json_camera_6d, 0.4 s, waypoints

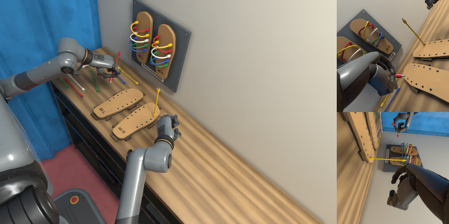R 30 56 812, 59 -4 81, -41 -87 26, 8, tips 17 29 107, 25 64 109, 6 44 75, -13 40 67. L -258 -166 947, 11 45 89, -96 27 -2, 0, tips 18 -37 108, 24 -51 109, 6 -45 63, -14 -43 56. Base. Camera 779, 15 -64 -75
{"right": {"position": [0.030, 0.056, 0.812], "rotation": [-0.694, 0.488, 0.529, -0.414, -0.872, 0.262], "gripper": 0.008, "thumb": [0.017, 0.029, 0.107], "index": [0.025, 0.064, 0.109], "middle": [0.006, 0.044, 0.075], "ring": [-0.013, 0.040, 0.067]}, "left": {"position": [-0.258, -0.166, 0.947], "rotation": [0.246, 0.851, -0.464, -0.963, 0.267, -0.021], "gripper": 0.000, "thumb": [0.018, -0.037, 0.108], "index": [0.024, -0.051, 0.109], "middle": [0.006, -0.045, 0.063], "ring": [-0.014, -0.043, 0.056]}, "base": [0.000, 0.000, 0.000]}

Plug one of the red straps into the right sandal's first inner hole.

{"right": {"position": [0.030, 0.056, 0.812], "rotation": [-0.694, 0.488, 0.529, -0.414, -0.872, 0.262], "gripper": 0.008, "thumb": [0.017, 0.029, 0.107], "index": [0.025, 0.064, 0.109], "middle": [0.006, 0.043, 0.075], "ring": [-0.013, 0.040, 0.066]}, "left": {"position": [-0.157, -0.122, 0.935], "rotation": [-0.108, 0.991, -0.079, -0.933, -0.073, 0.353], "gripper": 0.000, "thumb": [0.023, -0.065, 0.087], "index": [0.022, -0.027, 0.087], "middle": [0.006, -0.045, 0.064], "ring": [-0.013, -0.043, 0.056]}, "base": [0.000, 0.000, 0.000]}
